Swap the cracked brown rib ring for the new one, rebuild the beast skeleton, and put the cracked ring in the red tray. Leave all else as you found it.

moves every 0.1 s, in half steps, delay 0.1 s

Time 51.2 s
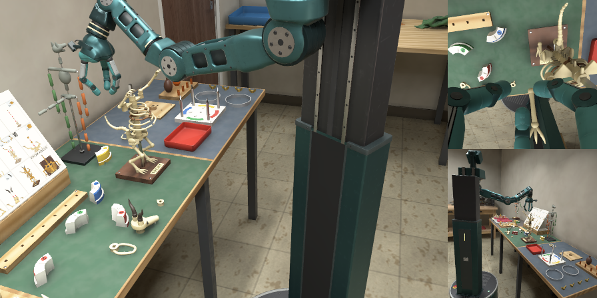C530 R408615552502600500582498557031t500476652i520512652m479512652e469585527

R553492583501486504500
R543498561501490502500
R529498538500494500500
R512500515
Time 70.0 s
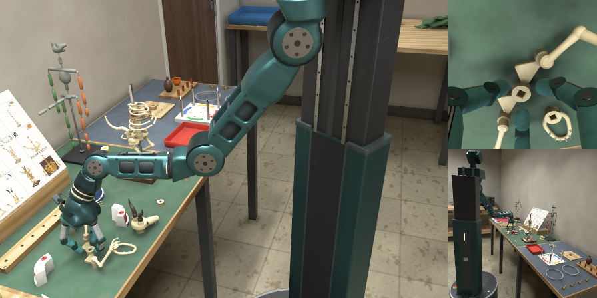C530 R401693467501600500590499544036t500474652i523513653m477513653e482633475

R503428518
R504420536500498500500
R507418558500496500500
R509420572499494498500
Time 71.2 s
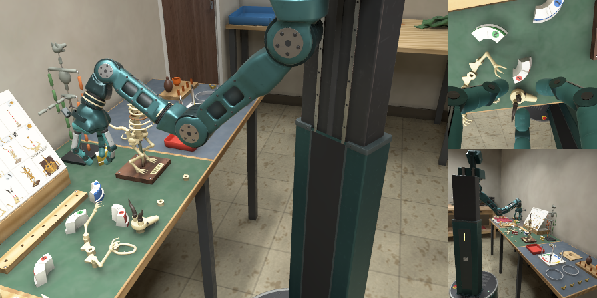C530 R407646513500600500584500554037t500473652i523513653m477513653e475622498

R512434590499494498500
R512434592500494500500
R512436592500494500500
R512436592500494500500
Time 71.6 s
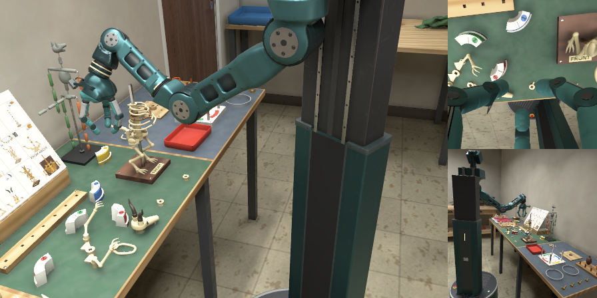C530 R409634530500600500582500558037t500473652i523513653m477513653e472611512

R514436591500494500500
R517438593502494499500
R519440594502494501500
R521446594501494502500
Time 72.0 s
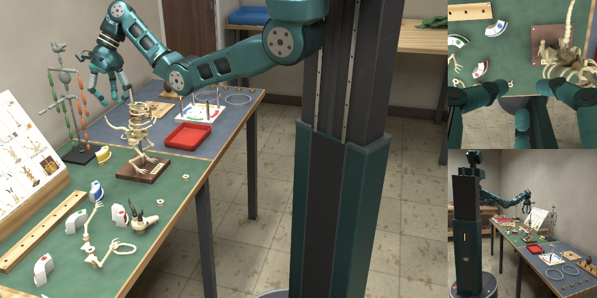C530 R412621550500600500579500561037t500473652i523513653m477513653e471596525

R526456590500494500500
R529466583500494500500
R525480562
R517492539500498500500
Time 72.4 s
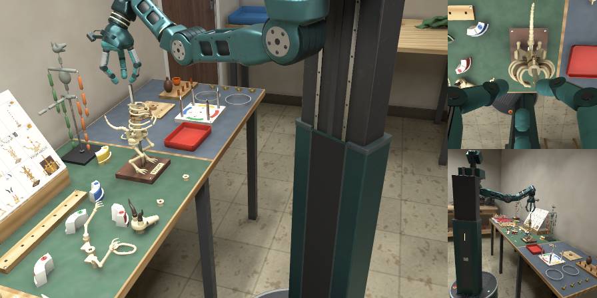C530 R418613567500600499577501564037t500473652i523513653m477513653e474581535

R509498516
hold
hold
hold
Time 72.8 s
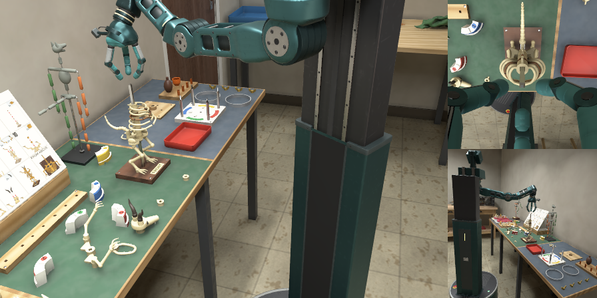C530 R419613569500600500576500565037t500473652i523513653m477513653e475579536

R500512500
R500526500
R499542498
R498554499
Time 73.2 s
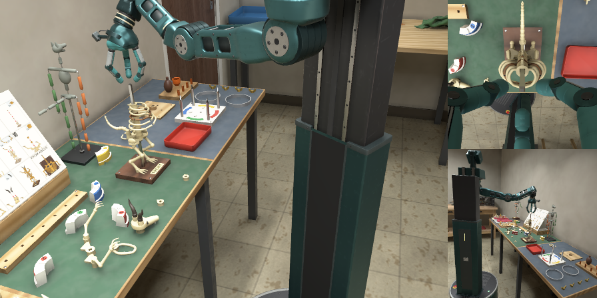C530 R419618569500600500576500565037t500473652i523513653m477513653e475582535

R498562499
R500562500
R502560499
R502558499
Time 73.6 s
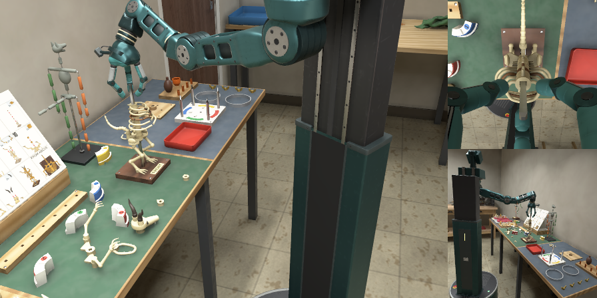C530 R419632569500600500576500565037t500473652i523513653m477513653e476589534

R500548500
R500534500
R500516500
hold
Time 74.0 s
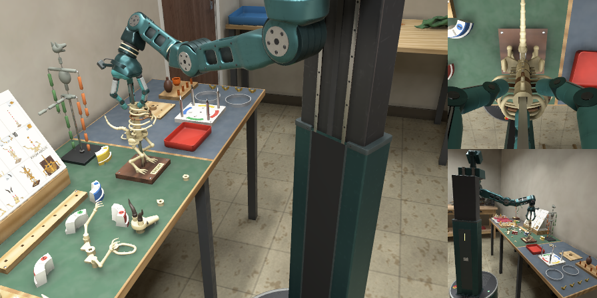C530 R419639569500600500576500565037t500473652i523513653m477513653e477592533

R500500500
Rt500505500i495497500m505497500
hold
Rt500505500i495497500m505497500
Rt500505500i495497499m505497499
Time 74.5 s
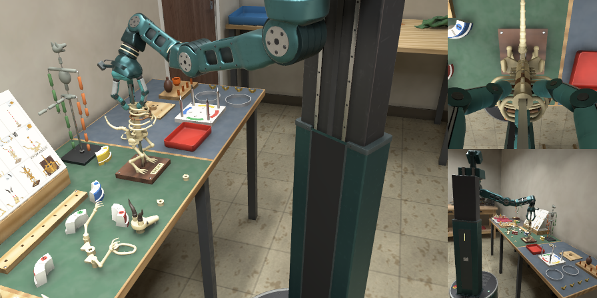C530 R419639569500600500576500565027t500478652i519511653m481511653e477592533

Rt500505500i495497499m505497499
Rt500505500i495497500m501500500
Rt500502499i496498498m504498498
Rt500507496i490494494m512493494
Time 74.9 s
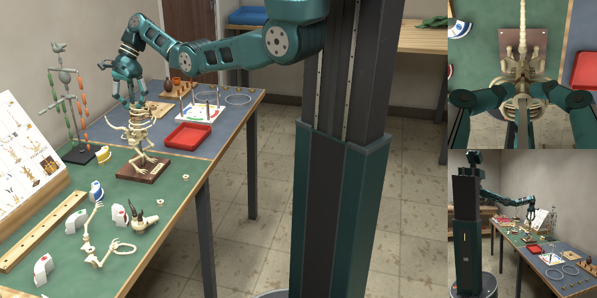C530 R419639569500600500576500565021t500482653i516509653m482510653e477592533

Rt500511494i484491490m519489489
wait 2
Ri485492492
Rt500510495
Ri484492491m519489489
Rt500511495i484492491
Ri484492491
Ri483492491m520489489
R500496500i483492490m520488488
Ri483492490
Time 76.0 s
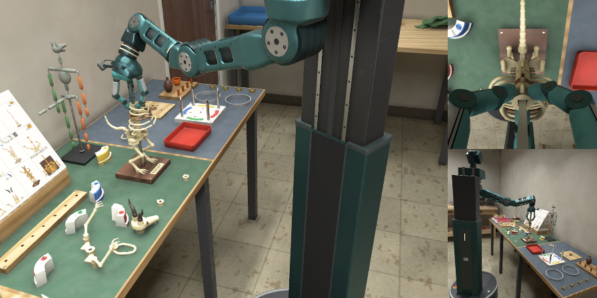C530 R419639569500600500576500565018t500484651i514508651m483510652e477592533

Ri483492490
Ri483492490
Ri483492490
R500498500i483492491
R500488500i483493491
R500472500i483493491
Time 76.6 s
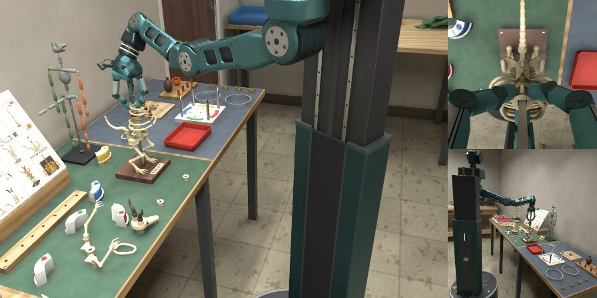C530 R419638569500600500576500565018t500484651i514508651m483510652e477591533

R500454500i483493491m520489489
R500442500i483493491
R500438500i482493490m520489488
R499438498i482493490
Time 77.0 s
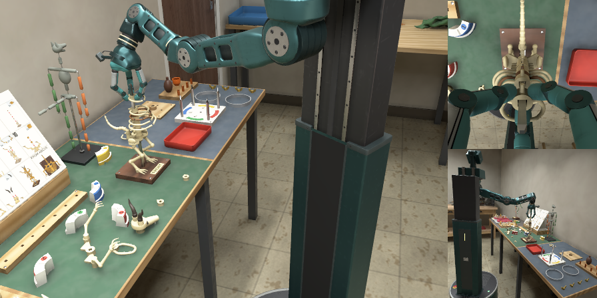C530 R419628569500600500576500565018t500484651i514508651m483510652e476587534

R499436498i482493490m520488488
R500438494i482493491m520489489
R500454469502508499500i482494491
R500478440502516499500i482494491
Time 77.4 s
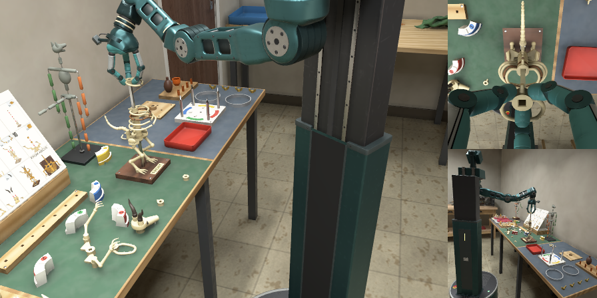C530 R419615568500600500577500564018t500484651i514508651m483510652e475584534

R503518420500522500500i482494490m520489488
R505552418500526500500i482494490
R507580428500526500500i482494490
R506590438500524500500t499511495i482494491
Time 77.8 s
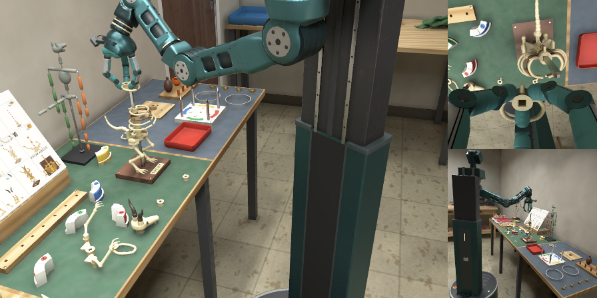C530 R419621553500600501586500551018t500484651i514508651m483510652e476604524

R504594447498524499500t499511495i482494491
R505594451498524499500t499511495i482495491
R506596455500522500500t499511495i482495491
R505598455500520500500t499511495i482495491
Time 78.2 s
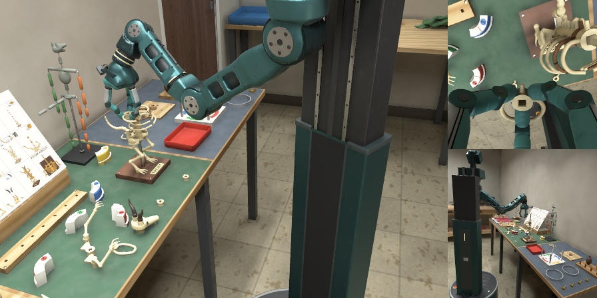C530 R421643540500600500594500533018t500484651i514508651m483510652e482621512

R505598457500522500500t499511495i482495491
R505598457500522500500t499511495i482495491
R506598459501520502500t499511495i482495491m520489488
R504600460501520502500t499511495i482495491m520489488
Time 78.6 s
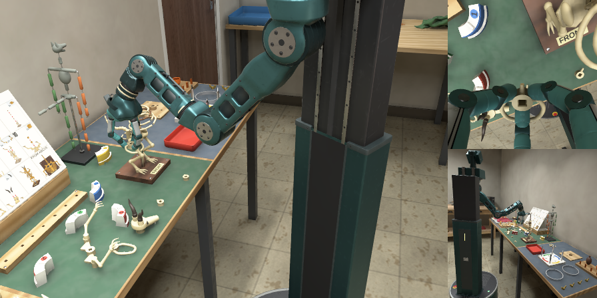C530 R422661532500600500598500520018t500484651i514508651m483510652e490632502

R504600462500520500500t499511495i482495491m520489488
R505600464500518500500t499511495i482495491m520489488
R504594470500516500500t499511495i482495491m520489488
R502584477500512500500t499511495i482495491m520489488
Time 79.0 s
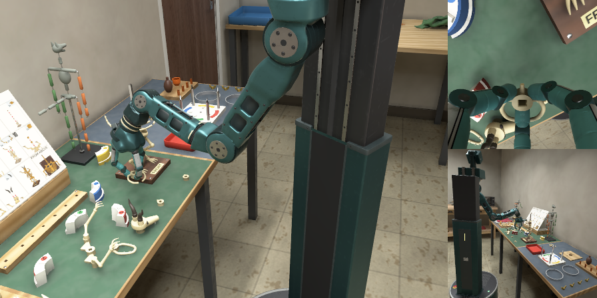C530 R422683524500600500600500506018t500484651i514508651m483510652e497639494

R500562485501508502500t499511495i482496491m520489488
R502540493t499511495i482496491m520489488
R501518498t499511495i482496491m520489488
Rt499510495i482496491m520489488
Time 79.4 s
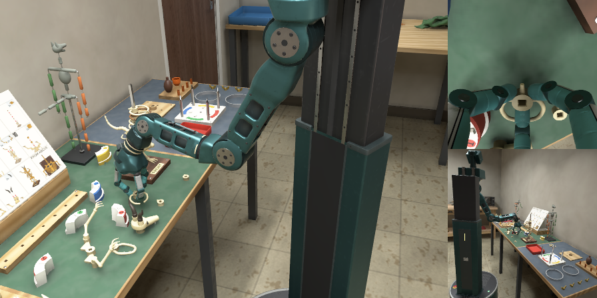C530 R423694522500600500600500501018t500484651i514508651m483510652e499640492

Rt499510495i482496491m521489488
Rt499510495i482496491
Rt499510495i482496491
R500502500498500499500t499510495i482496491
R500504500495500497500t499510495i482496491
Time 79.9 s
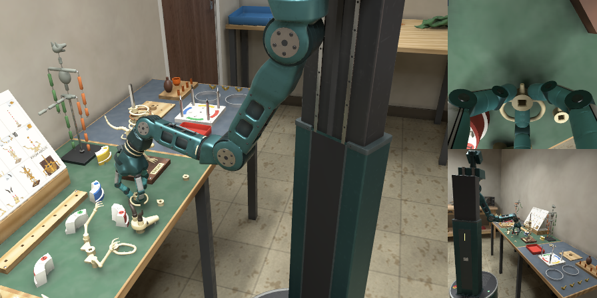C530 R423695522500600499600500501018t500484651i514508651m483510652e499640492

R501508502493500498500t499510495i482496491
R499510502493502498500t499510495i482496491
R501514502493502498500t499510495i482497491
R500516500t499508496i487496494m516491491
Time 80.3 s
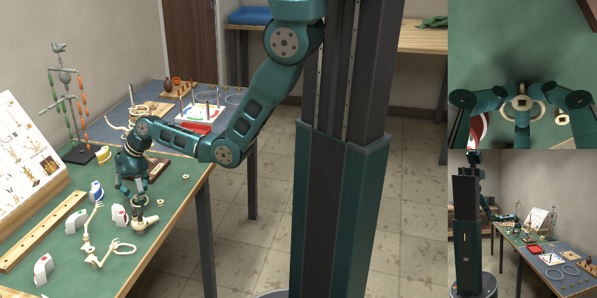C530 R423697522502600494600498501018t500484651i514508651m483510652e497639494

R500512500t500503499i495499498m506497498
Rt500499500i501500500m499500500
Rt500499500
Rt500498500i501501500m499501500
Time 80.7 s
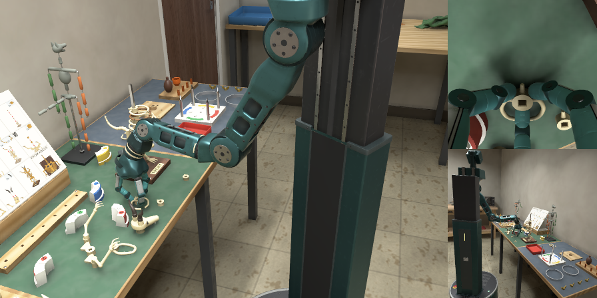C530 R423698522502600494600498501022t500482651i515509652m481511653e497639494

Rt500498500i502501500m499501500
Rt500494500i506504500m496502499
Rt500493500i507504500m495503499
Rt500495501m497502500
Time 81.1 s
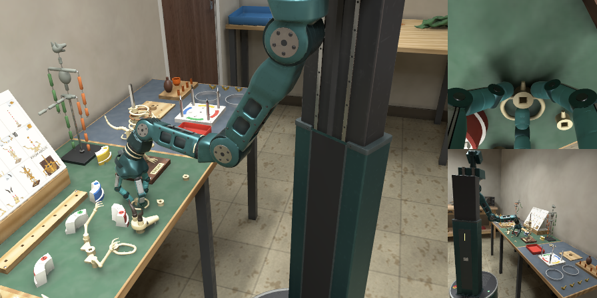C530 R423698522502600494600498501034t500475652i521512652m477513652e497639494

Rt500497501
Ri501501501
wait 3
R500478500
R501454502500498500500
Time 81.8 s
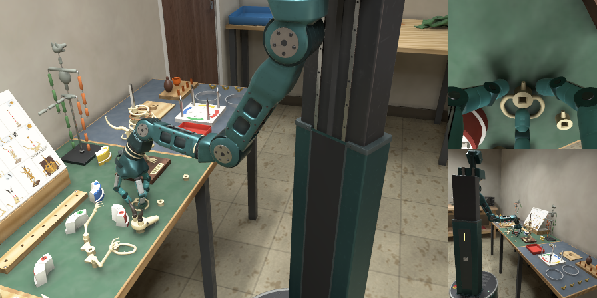C530 R423698522502600494600498501037t500474652i523513653m477513652e497639494

R496428507500496500500
R490412515502492499500
R484398525502486501500
R482394532502480501500
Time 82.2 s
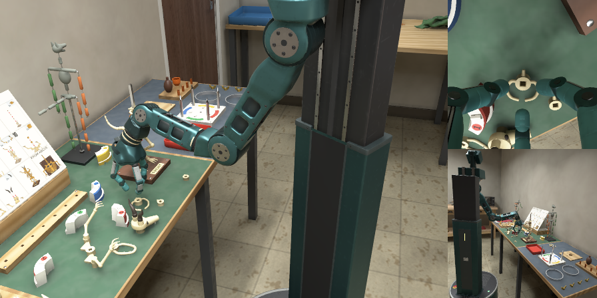C530 R421679525501600495600499507037t500474652i523513653m477513652e494636497

R477392539502478499500
R477392544500478500500
R478396547501476502500
R479398551502474501500
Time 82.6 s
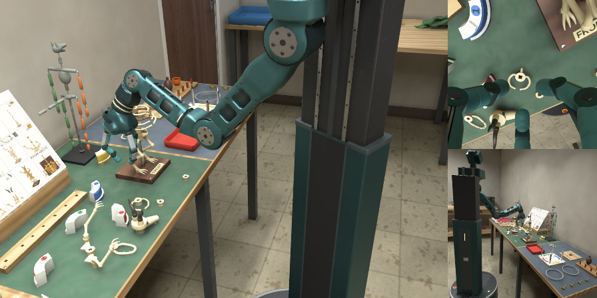C530 R417659533501600497598500521037t500474652i523513653m477513652e484626507

R477400554502474499500
R479400560502474499500
R482404565501474502500
R485406568501474502500
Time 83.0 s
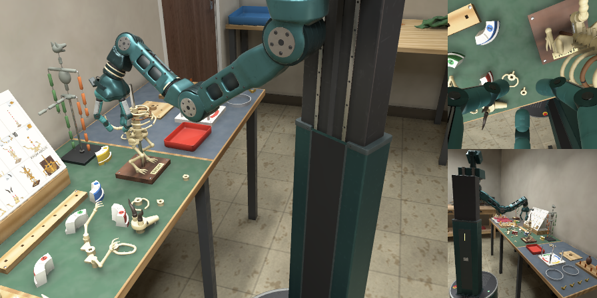C530 R412636546501600498591500541037t500474652i523513653m477513652e474608519

R494408570502474501500
R503410572502474501500
R522426573502474501500
R539442568501478502500
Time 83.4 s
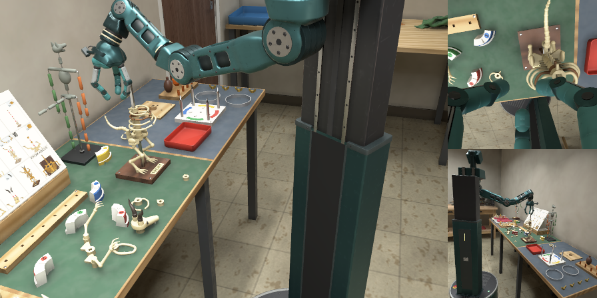C530 R412620559500600500583500556037t500474652i523513653m477513652e472586530

R540466549500484500500
R529482532500490500500
R514494513
hold
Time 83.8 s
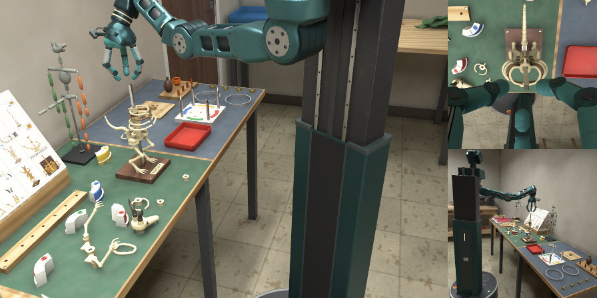C530 R419613569500600500576500565037t500474652i523513653m477513652e475579536

hold
hold
hold
hold
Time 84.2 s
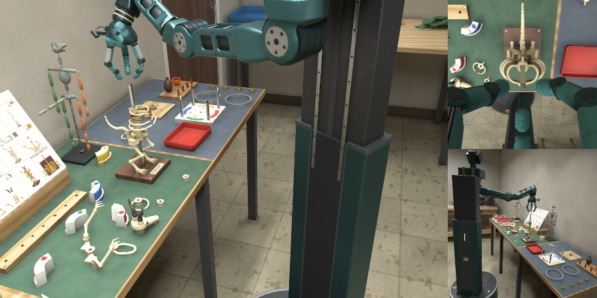C530 R419613569500600500576500565037t500474652i523513653m477513652e475579536

hold
R500502500
hold
hold
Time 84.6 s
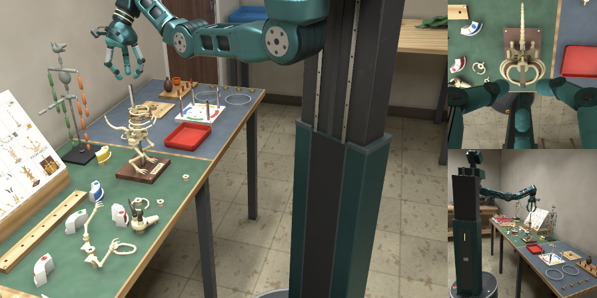C530 R419613569500600500576500565037t500474652i523513653m477513652e475579536

hold
R502512499
R502530499
R502550499
R500562500
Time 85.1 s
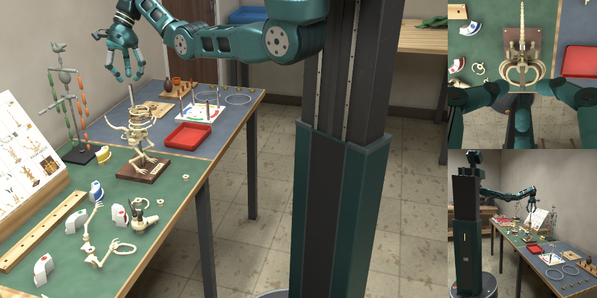C530 R419619569500600500576500565037t500474652i523513653m477513652e475583535

R500566500
R500568500
R500568500
R500566500
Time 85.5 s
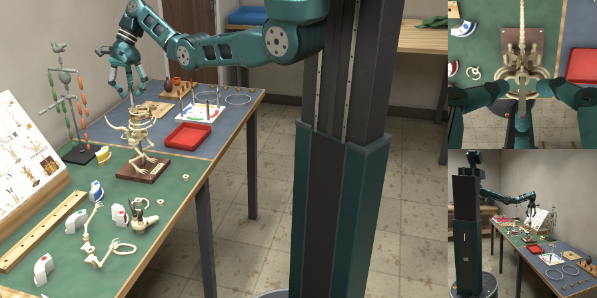C530 R419633569500600500576500564037t500474652i523513653m477513652e477590534

R500554500
R500540500
R500520500
hold
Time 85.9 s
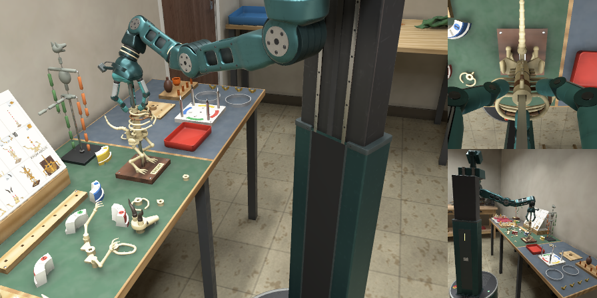C530 R419642569500600500576500565037t500474652i523513653m477513652e477593533

hold
Rt500503500i497498500m502499500
Rt500505500i495497500m504498500
Rt500505500i495497500m504498500
Rt500505500i495497500m504498500
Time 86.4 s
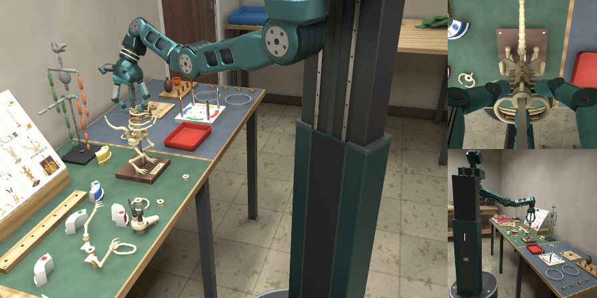C530 R419642569500600500576500564030t500477652i520512653m479512652e477593533

Rt500505500i495497500m504498500
Rt500505500i495497500m504498500
Rt500501499i498499499m502499499
Rt500506497i491495495m509495496
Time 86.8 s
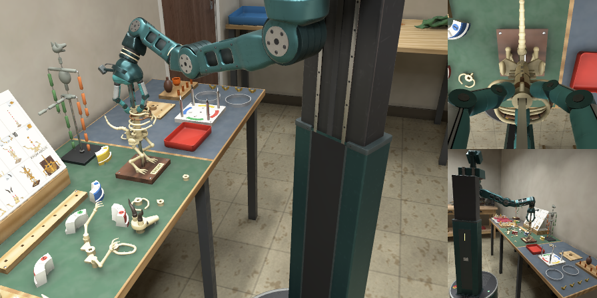C530 R419642569500600500576500564022t500482653i516509654m482511653e477593533

Rt500512494i485491491m516491491
R502500499t500515493i481489489m519489489
Rt500512494i485491491m517490490
Rt500509496i487493493m516491492
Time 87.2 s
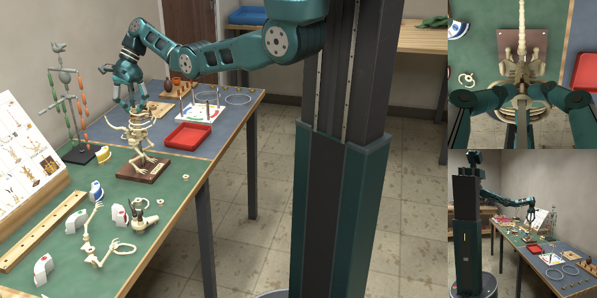C530 R419642569500600500576500565018t500484652i514508652m483510652e477593533

Rt500511495i485492492m517490491
Rt500512494i484491490m519489489
hold
R502496499
R502484499
R502466499
R502446499
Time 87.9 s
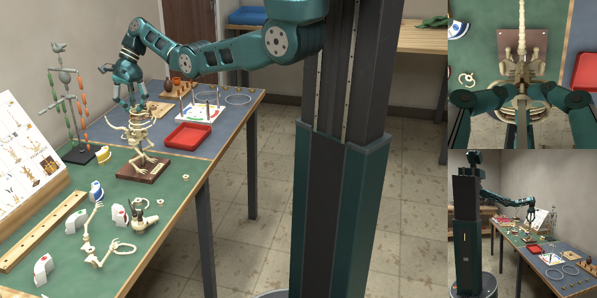C530 R419640569500600500576500564018t500484651i514508651m483510652e477592533

R502434499t500508497i489495495m514492493
R502428499i489495495
R502428499t500508496i489495494
R502428499i489495494m514491492
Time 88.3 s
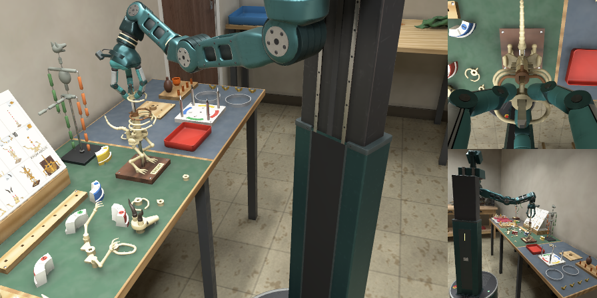C530 R419626569500600500576500564019t500483652i514508652m482510652e476586535

R500430494i489495494
R499446467499504502500i488495494m515491492
R500476438500508506500i489496494m514491492
R504520422500510506500i488495494m515490491
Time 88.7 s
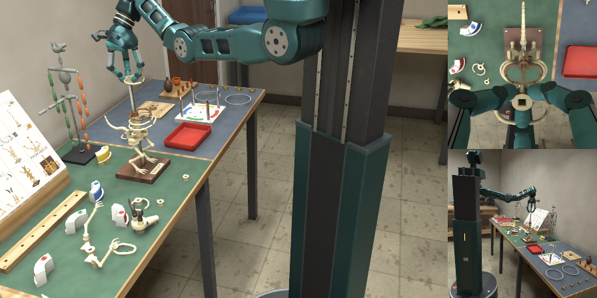C530 R419614565498600500578502563019t500484651i514508652m482510652e475588533

R510556423498508507500t499510495i486494493m517489490
R519580433497502503500t499511494i484493492m519488489
R527588447500496500500t499512494i483493491m520488488
R534590458502494499500t499510495i486495493m517489490
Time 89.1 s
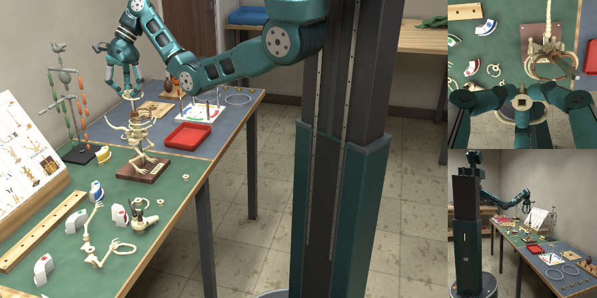C530 R422628549495600500579504561018t500484651i514508651m482510652e479609523

R540592462502492499500t499507497i489497495m514491492
R542594464499490498500t499507497i489497495m514491492
R543594468501488496500t499507497i489497495m515490492
R544594472501486498500i489497495m515490492
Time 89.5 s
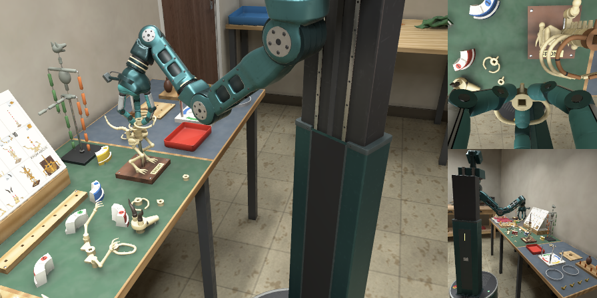C530 R430646542495600500576503565019t500484651i514508651m482510652e489625515

R543594476501486498500t499508496i489497495m515490492
R538598481501486498500t499508496i489497495
R534600487501484496500t499508496i489497495m515490491
R527602493499484496500t499507497i489497496m515490492
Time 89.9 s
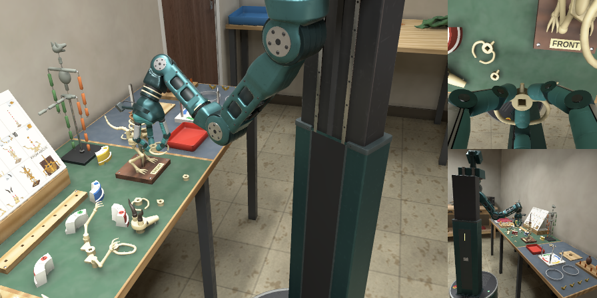C530 R438666538497600501569501573019t500484651i514508651m482510652e498634507

R522602498499486496500t499507497i489497496m515490492
R517598502499488498500t499508496i488497495m516489491
R511588503499490498500t499510496i486496493m518488490
R507562502500492500500t499511494i484495491m519487488
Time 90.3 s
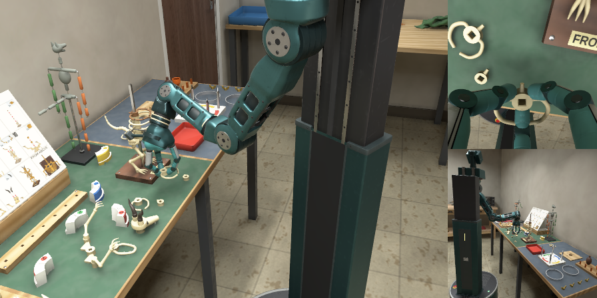C530 R443687537500600500561500579019t500484651i514508652m482510652e501636505

R503538503500496500500t499512494i483494491m520487488
R501518502t499509496i486496494m518488490
Rt499507497i490498496m514490492
Rt499507497i490498496m515490492
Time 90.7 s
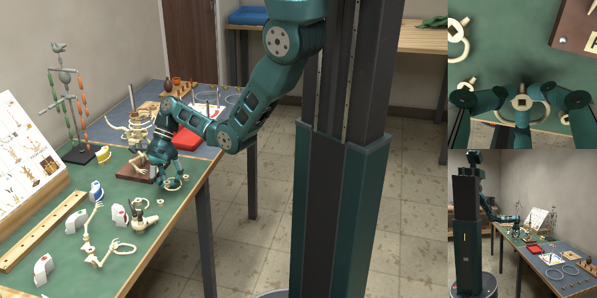C530 R443695538500600500559500581018t500484651i514508652m482510652e501636506

Rt499507497i489498496m516489491
R502500499t499507497i489498496m516489491
R500508500500498500500t499507496i489498495m516489490
R498516501500496500500t499507496i489498495m516489490
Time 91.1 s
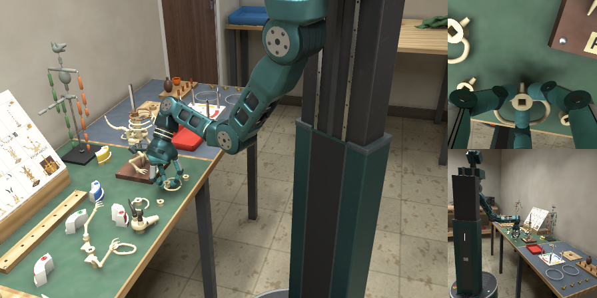C530 R443695538500600500559500581019t500484651i514508652m482510652e501636506

R498520501t499507496i489498495m516489490
R500518500t499505498i492499497m512492494
R500512500t500502499i497500499m504497498
Rt500499500i501500500m499500500
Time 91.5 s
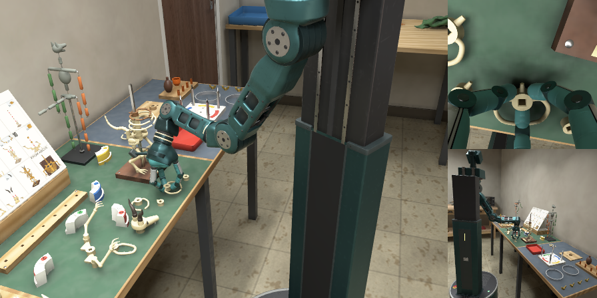C530 R443699538500600500558500582019t500483651i514508652m482510652e500636506

Rt500499500i501501500
Rt500498500i502501500m499501500
Rt500497500i502501500m499501500
Rt500493500i507504500m496502500
